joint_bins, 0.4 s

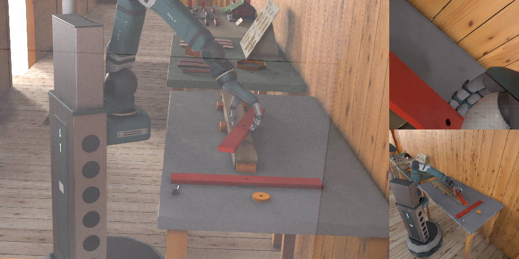R joints 65 4 120 15 -14, 275 -448 913, -10 -12 -99, 58 -81 4, 43, tips 15 18 124, 21 74 126, 4 78 125. Torso joints 471. Base. Camera -757 -1937 1509, 47 82 -32, 87 -49 5

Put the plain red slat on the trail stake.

128 131 130 123 128 75 128 128 128 128 128 128 128 128 128 128 128 128 128
